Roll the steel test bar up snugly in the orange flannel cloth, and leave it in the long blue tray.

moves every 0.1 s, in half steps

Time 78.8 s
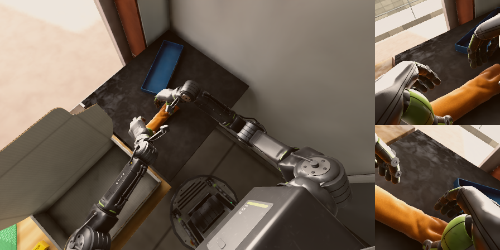C570 R485695341490598482419502558058t515511624i521583625m504583625r488584622l472587610e576667304 L468692319517592535571514430059t515490624i521416625m504416625r487415621l473413609e444644215

R503530494 L507536510510486493500
R501530497 L504538503
R499526498 L502532499502498499500
R501522497 L499526498
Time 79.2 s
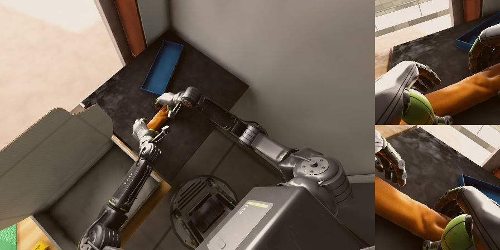C570 R485702341488598484418499557059t515510624i521584625m504584625r488585622l472587610e578669302 L469700320518590540575514436060t515490624i521416625m504416625r487415621l473413609e449650215

L501514497
R503502496
hold
Rt500507500i500495500m500495500r500495500l500496500 Lt500495500i500505500m500505500r500505500l500504500
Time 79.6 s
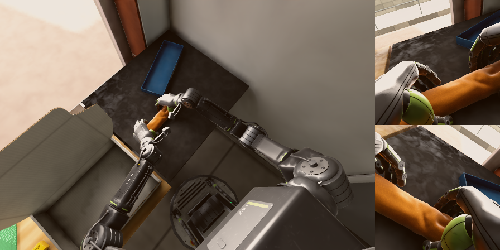C570 R485703341488598484418499557059t515510624i521584625m504584625r488585622l472587610e578669301 L469702320518590540576514436060t515490624i521416625m504416625r487415621l473413609e449651215

R502500499500500500500
Ri500495500r500495500 Li500505500m500505500r500505500l500504500
Rt500504500i500495500m500495500r500495500l500497500 Lt499496500i500505500m500505500r500505500l500504500
Rt500503500i500495500r500495500l500497500 Lt499496500i500505500m500505500r500505500l500504500
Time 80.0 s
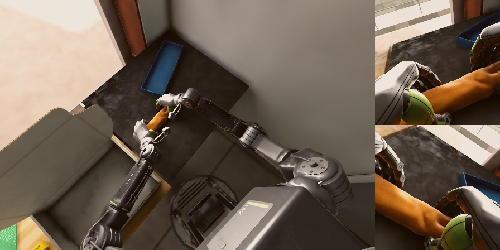C570 R485703341488598484418499557047t515517624i521578625m504579625r488580622l472583610e578669301 L469702320518590540576514436049t515485624i521422625m504422625r487421621l473419609e449651215

Rt500503500i500495500m500495500r500495500l500497500 Li500505500m500505500r500505500l500504500
Rt500503500i500495500m500496500r500495500l500497500 Lt500496500i500505500m500505500r500505500l500504500
Rt499503500i500495500m500496500r500495500l500497500 Lt500496500i500505500m500505500r500505500l500504500
Rt499503500i500495500m500496500r500495500l500497500 Lt500496500i500505500m500505500r500505500l500504500
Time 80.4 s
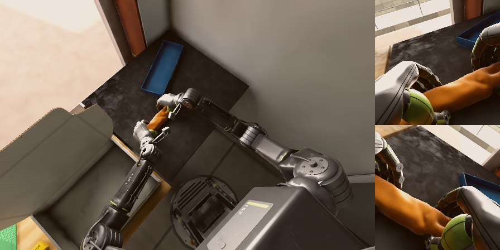C570 R485703341488598484418499557039t515519624i521572625m504574625r488574622l472578610e578669301 L469702320517590540576514436040t515481624i521427626m504427625r487427621l473424609e449651215

Rt500504500i500495500m500496500r500494500l500497500 Lt500495500i500506500m500505500r500505500l500504500
Rt500504500i500494500m500496500r500494500l500497500 Li500506500m500505500r500505500l500504500
Rt499500500i500493499m500496500r500494500l500496500 Lt500497500i500507500m500506500r500505500l500505500
R501500497i499495499m500495500r500494500 Lt500498499i500508499m500506499r500505500l500505500
